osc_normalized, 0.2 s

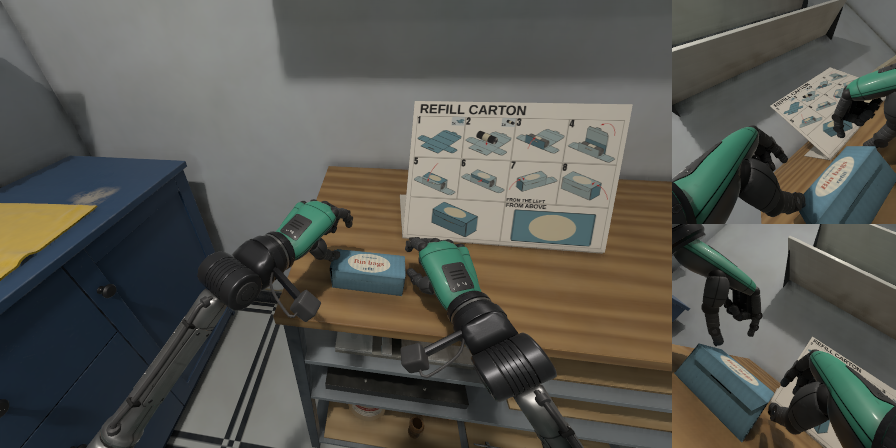R 550 -83 63, 73 23 -64, 61 19 77, 15, tips 18 27 124, 15 70 126, 6 44 74, -10 40 66, -21 39 59. L 571 46 100, 61 -38 -70, -58 38 -72, 33, tips 18 -9 126, 15 -70 126, 6 -44 74, -10 -40 66, -21 -39 60. Base. Camera 178 9 427, 79 9 -61, 10 -99 -2

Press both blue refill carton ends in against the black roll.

[-0.001, 0.001, 0.003, 0.000, 0.000, 0.000, 0.65, -0.006, -0.005, 0.000, 0.000, 0.000, 0.000, 0.000, 0.000, 0.000, 0.000, 0.000, 0.000, 0.000, 0.000, 0.000, -0.049, 0.144, -0.068, -0.055, -0.080, 0.144, 0.58, -0.014, -0.075, -0.006, 0.000, 0.000, 0.000, 0.000, 0.000, 0.000, 0.000, 0.000, 0.000, 0.000, 0.000, 0.000, 0.000, 0.000, 0.000]
